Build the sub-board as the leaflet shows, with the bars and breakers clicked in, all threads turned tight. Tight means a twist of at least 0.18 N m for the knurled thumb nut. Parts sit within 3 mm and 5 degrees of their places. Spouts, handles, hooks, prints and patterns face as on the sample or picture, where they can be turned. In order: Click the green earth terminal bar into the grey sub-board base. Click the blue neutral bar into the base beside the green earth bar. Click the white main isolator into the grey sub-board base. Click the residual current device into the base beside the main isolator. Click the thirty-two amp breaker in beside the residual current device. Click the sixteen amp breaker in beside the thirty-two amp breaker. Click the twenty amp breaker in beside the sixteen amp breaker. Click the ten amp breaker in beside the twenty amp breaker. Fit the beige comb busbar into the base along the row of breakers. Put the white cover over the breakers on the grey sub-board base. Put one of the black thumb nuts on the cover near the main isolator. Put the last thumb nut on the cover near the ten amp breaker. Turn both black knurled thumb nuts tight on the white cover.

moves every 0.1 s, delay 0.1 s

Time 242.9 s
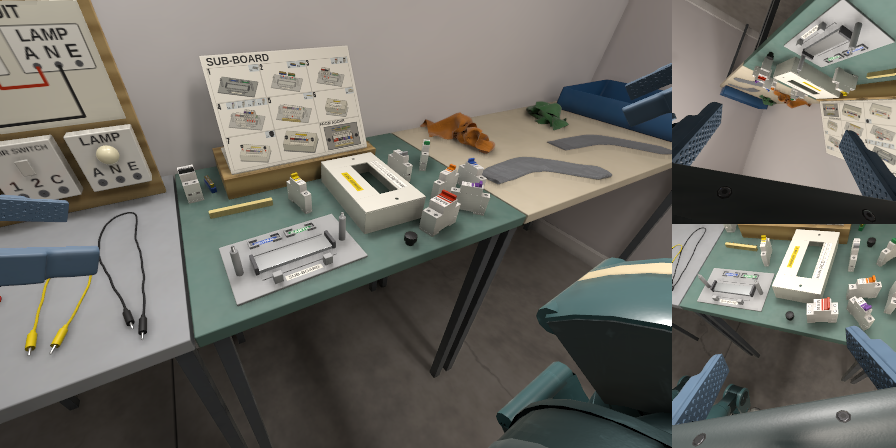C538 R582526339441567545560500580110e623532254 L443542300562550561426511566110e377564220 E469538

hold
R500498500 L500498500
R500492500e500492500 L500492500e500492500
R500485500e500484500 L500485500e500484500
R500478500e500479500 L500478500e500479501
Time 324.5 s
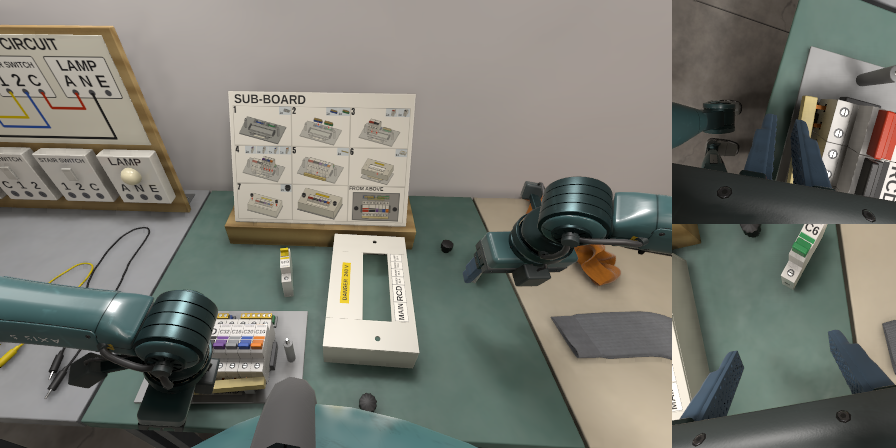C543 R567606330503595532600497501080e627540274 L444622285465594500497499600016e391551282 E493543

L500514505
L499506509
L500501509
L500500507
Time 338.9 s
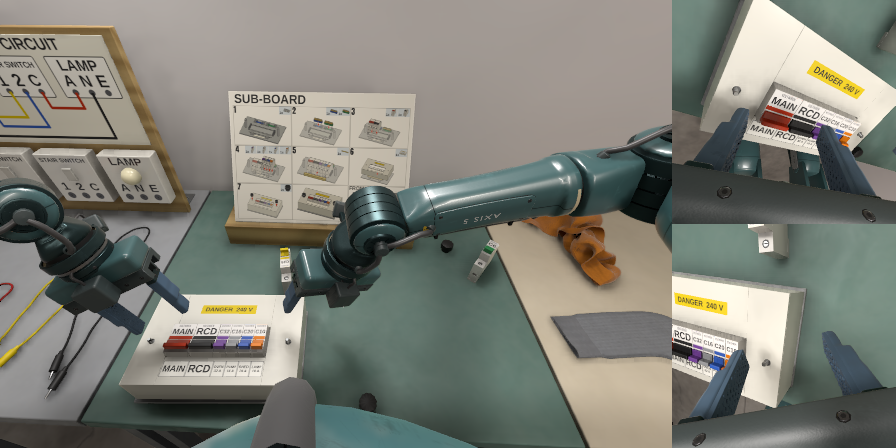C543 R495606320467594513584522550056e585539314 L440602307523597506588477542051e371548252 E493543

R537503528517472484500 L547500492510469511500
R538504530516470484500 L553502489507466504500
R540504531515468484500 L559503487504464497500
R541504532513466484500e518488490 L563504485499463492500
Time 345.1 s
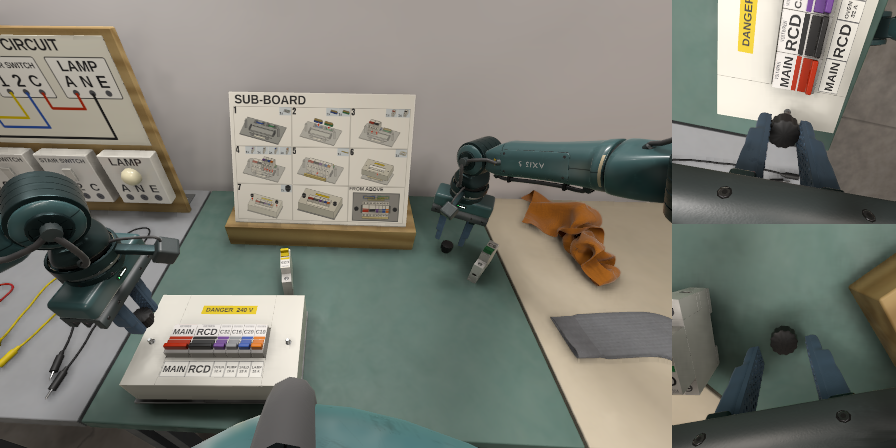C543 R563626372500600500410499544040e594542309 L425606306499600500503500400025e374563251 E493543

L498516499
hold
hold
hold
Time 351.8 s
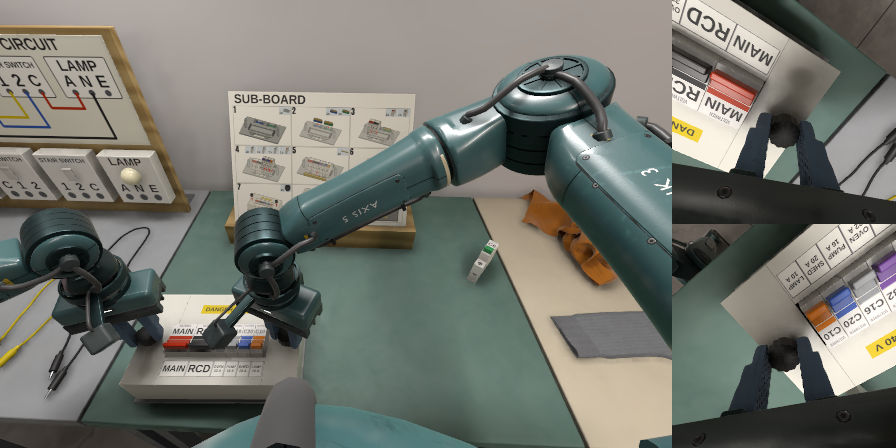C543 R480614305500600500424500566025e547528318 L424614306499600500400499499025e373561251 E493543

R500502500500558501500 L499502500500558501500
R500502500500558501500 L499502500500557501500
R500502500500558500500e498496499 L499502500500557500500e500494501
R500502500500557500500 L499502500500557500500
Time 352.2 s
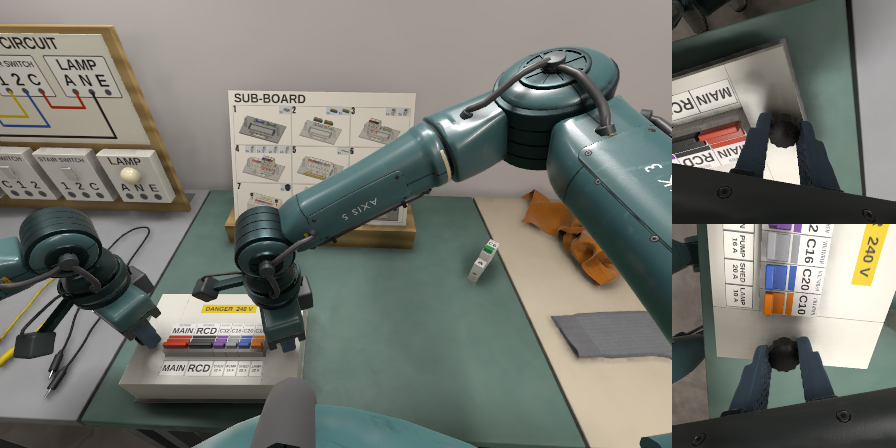C543 R480614305500600500486500599025e547527318 L424615306499600500424500565025e373559251 E493543

R500502500500558501500 L499502500500558500500
R500502500500558501500 L499502500500558500500
R500502500500558500500e498495499 L499502500500557500500
R500502500500558500500 L499502500500557500500
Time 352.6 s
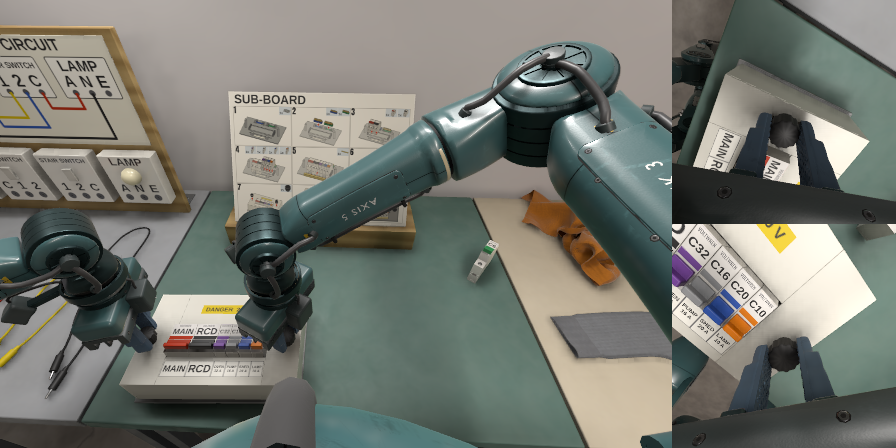C543 R480615305499600500563501578025e546526317 L424615306499600500496500600025e373558252 E493543

R500502500500558500500 L499502500500557500500
R500502500500558500500 L499502500500558500500
R499502500500558500500 L499502500500558500500
R499502500500558500500e496493498 L499502500500557500500
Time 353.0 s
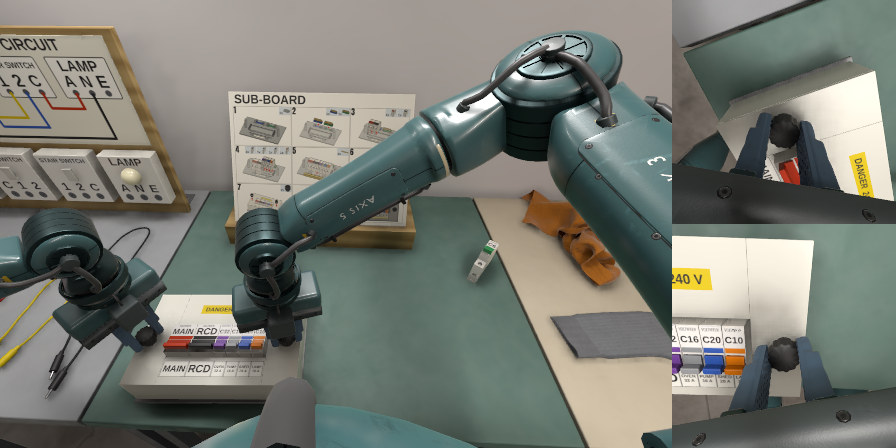C543 R480615305500600500600500496025e545524317 L424615306499600500577501563025e372557252 E493543

R499502500500557501500 L499502500500557500500e498494500
R499502500500556500500 L499502500500556500500
R499502500500551500500 L499502500500551500500
R499502500500543501510 L499502500500542500510
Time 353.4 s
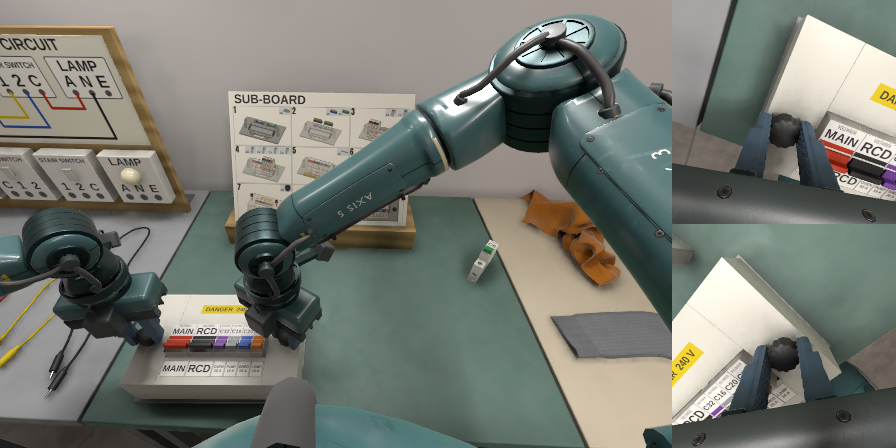C543 R480615305500600500574500433025e544522316 L424615306499600500600501499025e372555252 E493543

R499502500500528500508 L499502500500527500509
R500501500500514500500 L499500500500513500500
L500499500500505500500
hold
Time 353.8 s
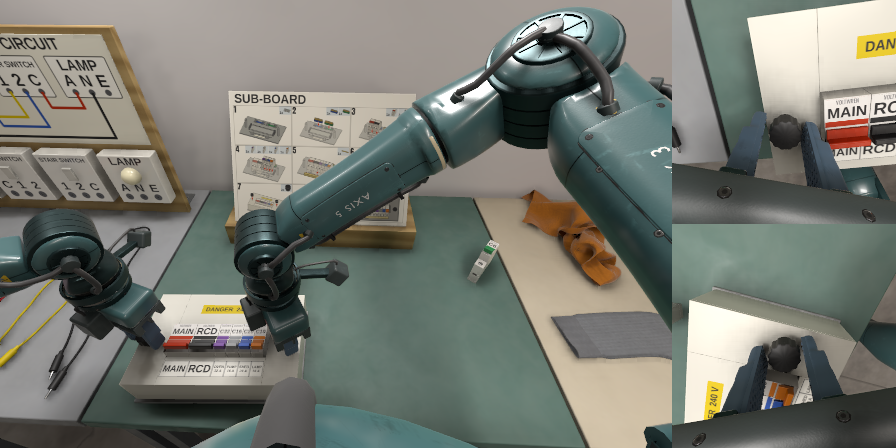C543 R480615305500600500547500412033e544521316 L424615306499600499594501465034e372555252 E493543

hold
hold
hold
hold
R500500500500484500500 L500500500500484500500
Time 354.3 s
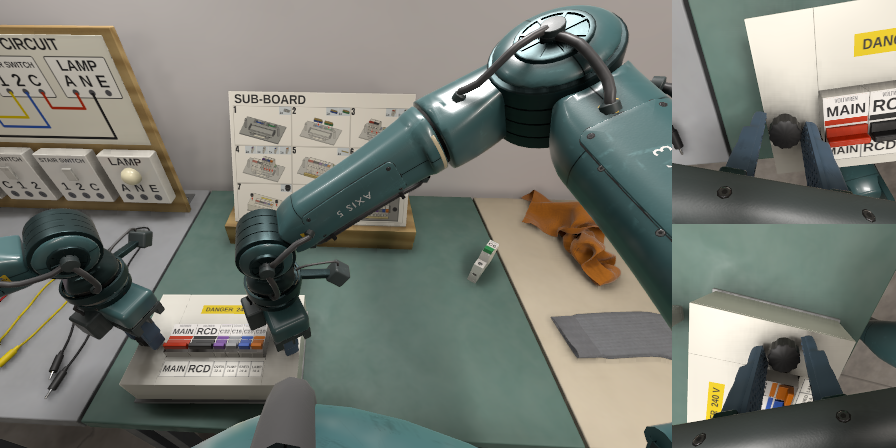C543 R480615305500600500547500412033e544521316 L424615306499600499594501465034e372555252 E493543

R500500500500467500500 L500500500501466500500
R500501500500454500500 L500500500501453500500
R500501499500447500500 L500500500500447500500
R500501500500443500500 L500500500500443499500
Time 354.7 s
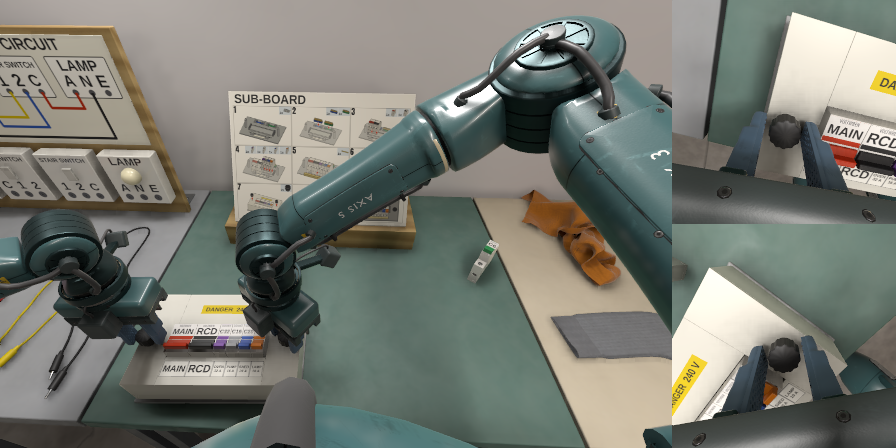C543 R480615305500600500588500453033e545523316 L424615306499600500597501524034e372556252 E493543

R500500500500442500500 L500500501500442500500
R500500500500442500500e501503501 L500500500500442500500e500500500
R500500499500442500500 L500500500500442500500
R500500500500442500500 L499500500500442500500
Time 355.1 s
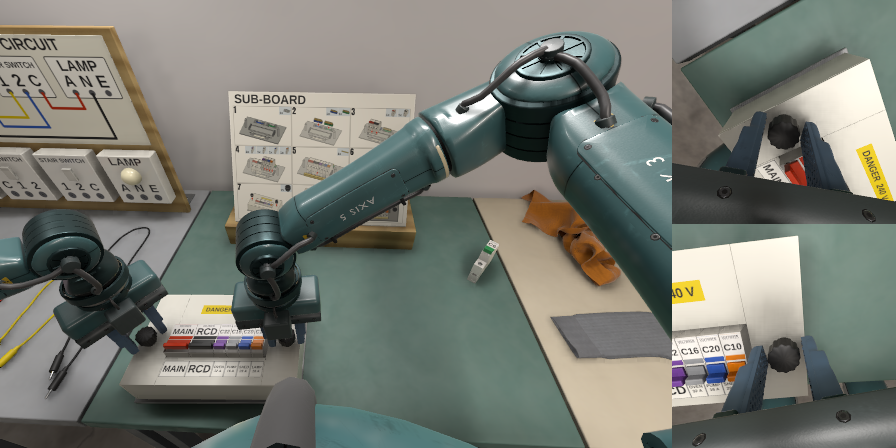C543 R480615305500600499590501543033e546525317 L424615306499600500539500592034e372557252 E493543

R500500500500442500500 L500501500500442500500
R500500500500443500500 L500500500500442500500
R500501500500443500500 L500500500500443500500
R500501500500442500500e500501500 L500500500501443500500
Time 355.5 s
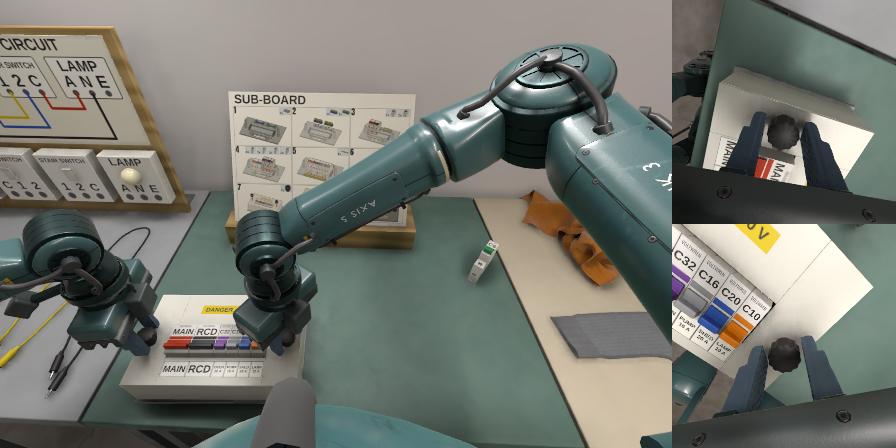C543 R480615305500600499539501592033e547528318 L424615306499600500468500595034e373559251 E493543

R500500500500442500500 L500500500501442500500
R500500500500442500500 L500500500500442500500
R500500500500442500500 L500500500500442499500
R500500500500442500500 L500500500500442499500e500501499
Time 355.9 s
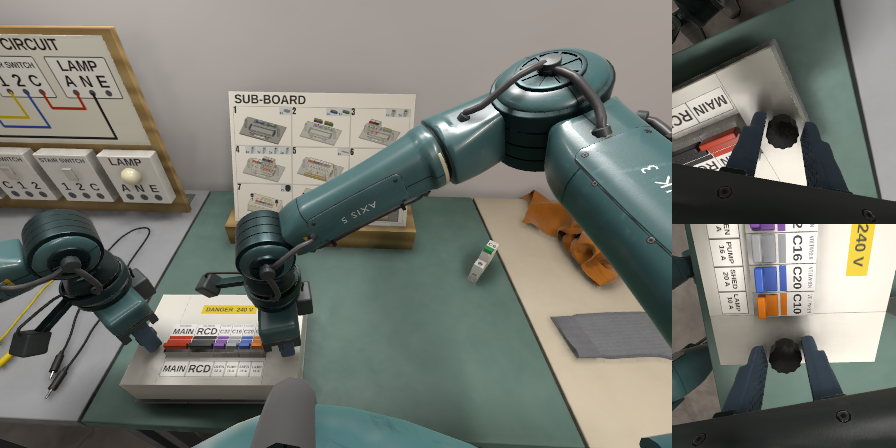C543 R480615305500600500459500591033e547529318 L424615306499600500409499541034e373561251 E493543

R500500500499442500500 L500500500500442500500
R500500500499442500500 L500500500500442500500
R500500500500443500500 L500500500500442500500
R500500500500443500500e500500500 L500500500500443500500
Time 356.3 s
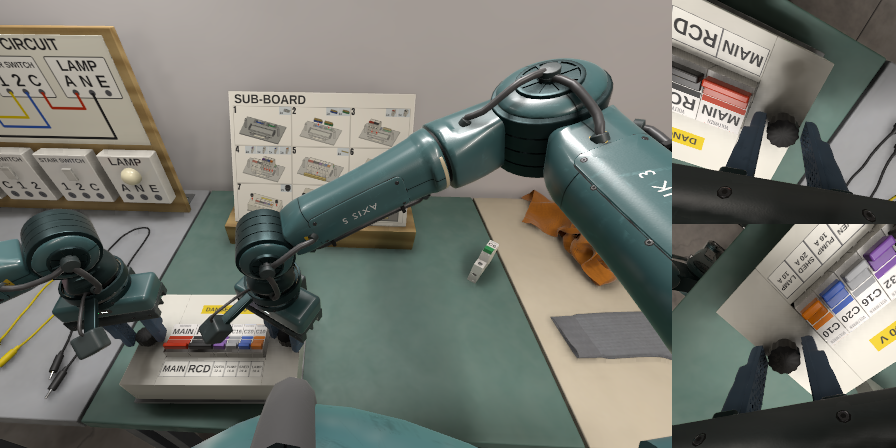C543 R480615305500600499405500531033e548530318 L424615306499600500408499460034e373562250 E493543

R500500500500442500500 L500500500500443500500
R500500500500442500500 L500500500500442500500
R501500500500442500500 L500500500500442500500
R500500500500442500500 L500500500500442500500
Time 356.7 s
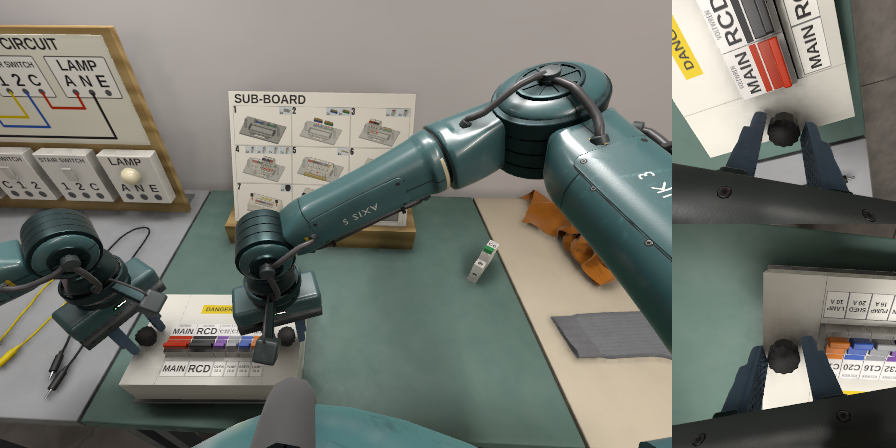C543 R481615305500600500413500451033e548531318 L424615306499600500467500406034e374564250 E493543

R500500500500443500500e499500500 L500500500500443500500e501502500
R500500500500449500500 L500500500500449500500
R500500500500458500467 L500500500500458500466
R500501499500473500500 L500501500500473499500
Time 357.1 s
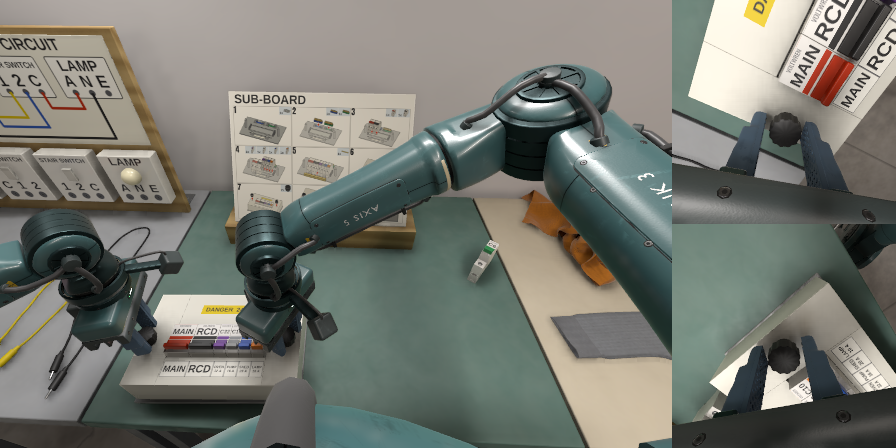C543 R480615305500600500472500404029e548532318 L424615306499600500543500410026e374566250 E493543

R500500500500486500500 L500500500500487500500
L500500501500495500500
hold
hold
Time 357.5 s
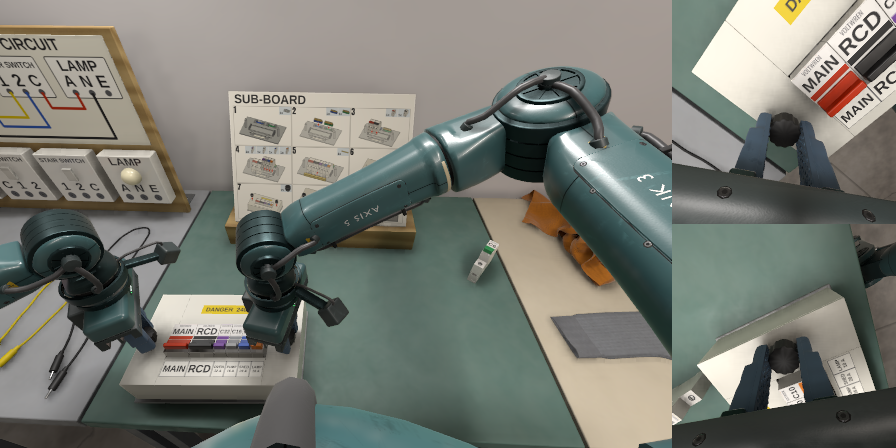C543 R481615305500600500479500402025e549532318 L424615306499600500550500413025e375566250 E493543

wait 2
R499500499500516500500 L500500501500516500500
R499500499500533500500 L500500501500534500500
R499500499500547500500 L500500501500548500500
R499500500500554500500e497495499 L500501501500555500500
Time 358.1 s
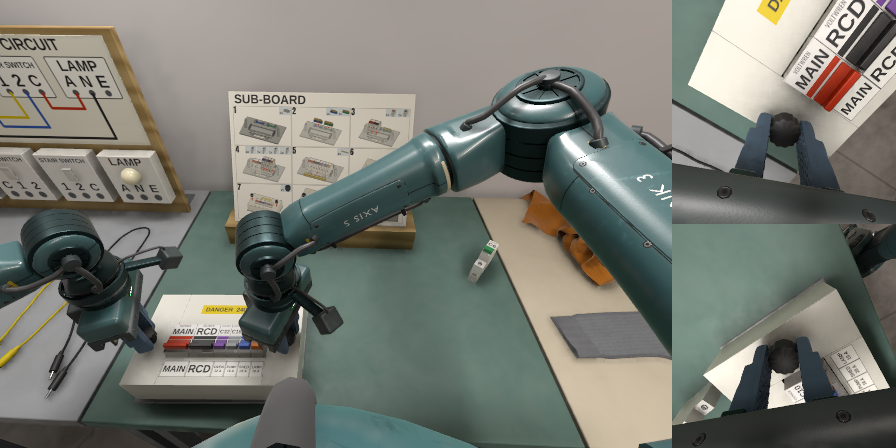C543 R481615305500600500451500413025e548532318 L424615306499600499522500402025e374565250 E493543

R499500500500558500500 L500501500500558500500
R499500500500558500500 L500501500500558500500
R499500500500558501500 L500501500500558500500
R499500501500558501500 L500501500500558500500
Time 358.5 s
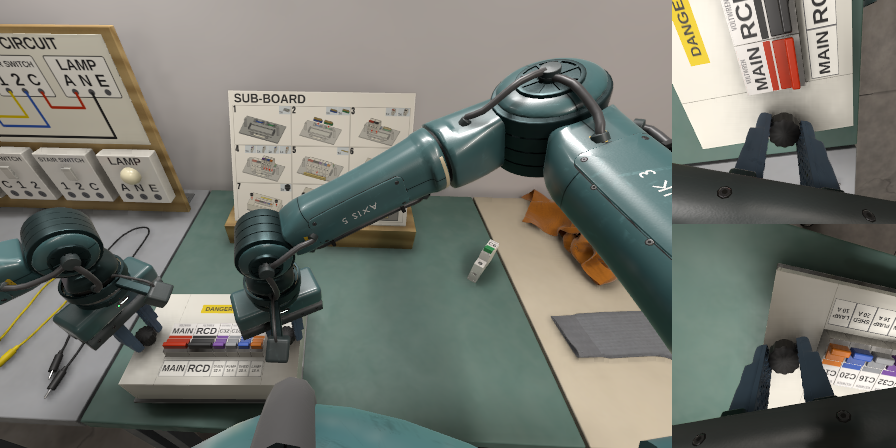C543 R480615305500600500403500476025e548530318 L424615306499600500444499417025e374563251 E493543

R500500501500558500500 L500501499500558500500e498491501
R500500501500558500500 L500501499500558500500
R500500501500558500500 L499501499500558500500
R500500501500558500500 L499501499500558500500
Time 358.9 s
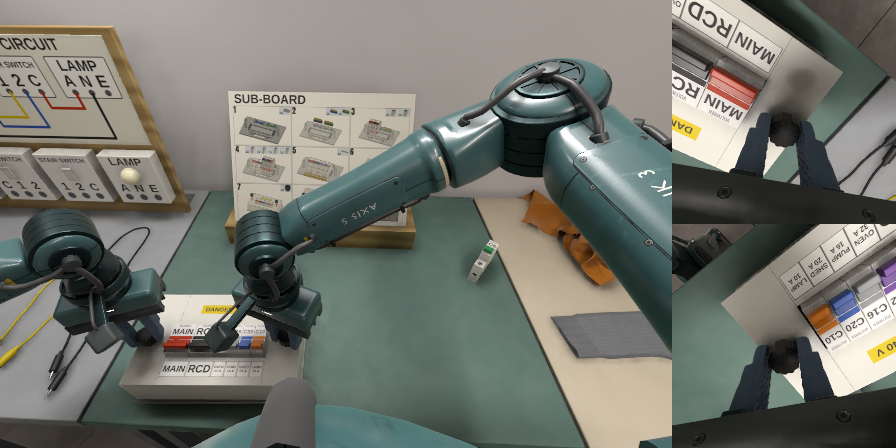C543 R480615305500600499423500563025e547530318 L424615306499600500400499496025e373561251 E493543

R500500500500558500500e498494499 L499501499500557500500
R500499500500558500500 L499501499500557500500
R500499500500558500500 L499501499499558500500
R501499500501558500500 L498501499499558500500
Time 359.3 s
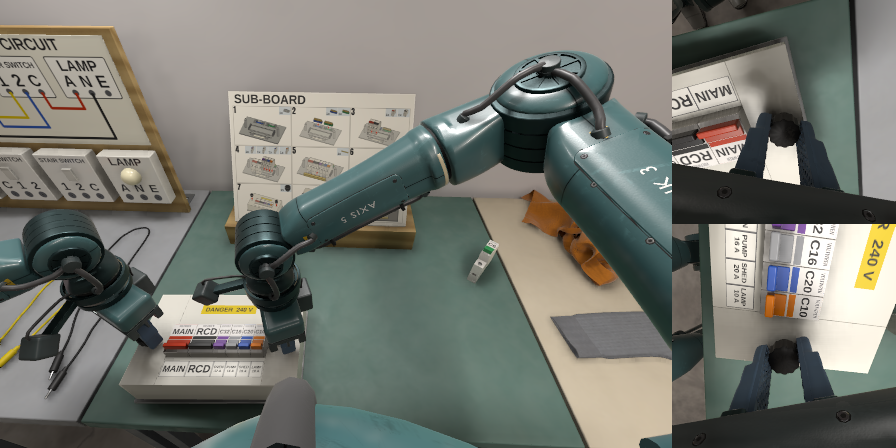C543 R480615305500600499484501599025e547528318 L424615306499600500422499563025e373560251 E493543

R501499500501558500500 L498501499500558500500
R500499500500558500500 L498501499500558500500
R500499500500557500500 L498501500499558500500
R500499499500557500500e496492498 L498501500500557500500
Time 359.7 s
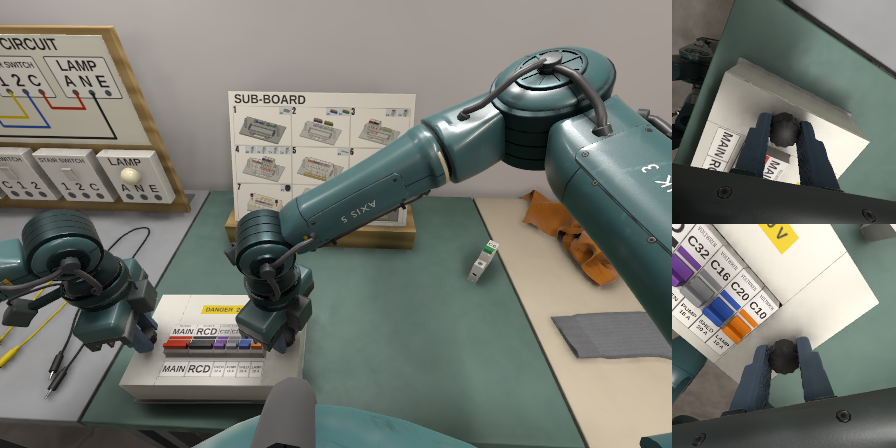C543 R480615305499600499570501572025e547528317 L424615306499600500505500600025e372558251 E493543

R500499499500558500500 L498501500500557501500
R500499499500558500500 L498501500500558501500
R500499499500558500500 L498501500500558501500
R500499499500558500500 L498501501500557501500e499493502
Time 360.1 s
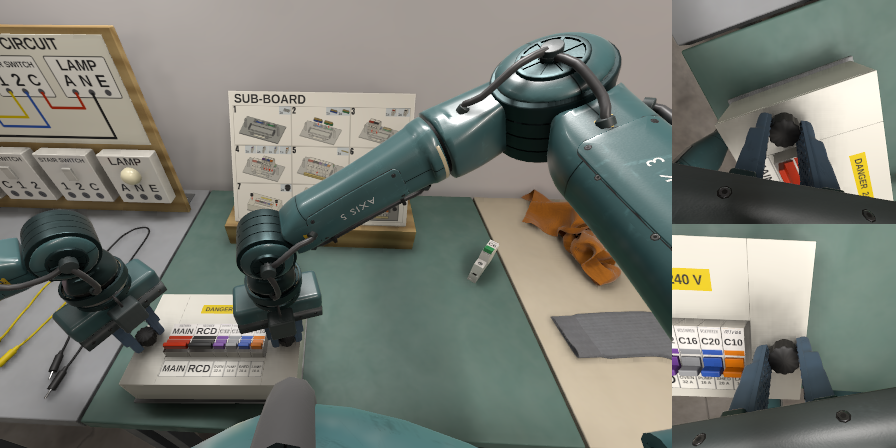C543 R480615305499600500600501508025e545525317 L424615306500600500570500572025e372557251 E493543

R499499499500558500500 L498501501500557501500
R499499499500557500500 L499501501500557501500
R499499499500551500500 L499501501500551501500
R499499499500542500510 L499501501500543500510
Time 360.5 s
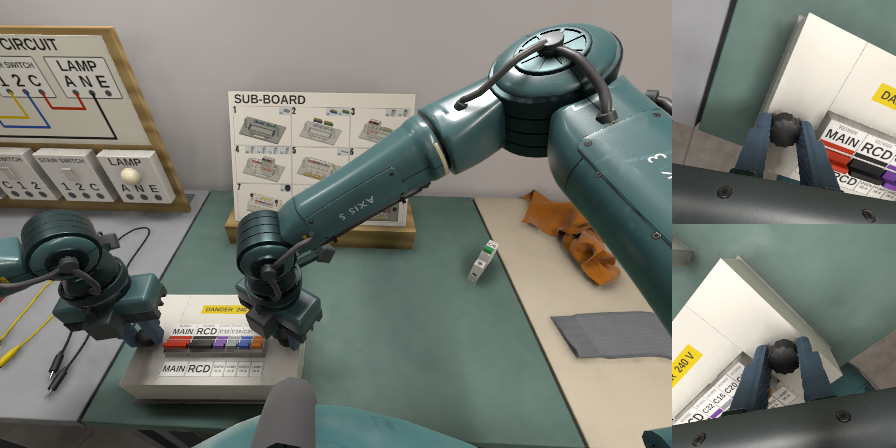C543 R480615305500600500574500433025e544523316 L424615306500600500600500499025e372555252 E493543

R499499499500527500509 L499501501500528500509
R499500500500514500500 L499501501500514501500
hold
hold
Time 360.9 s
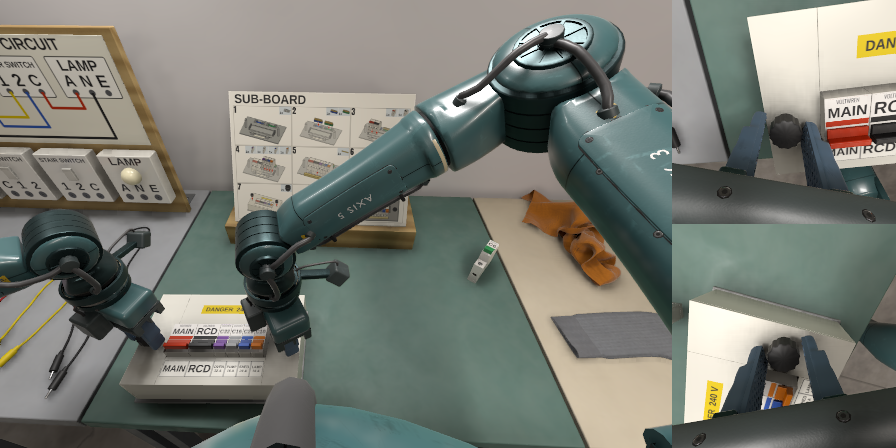C543 R480615305500600500547500412034e544522316 L424616306499600499594501465034e372555252 E493543

hold
hold
hold
R500500500500484500500 L500500500501484500500
R501500500500467500500 L500500500501467500500
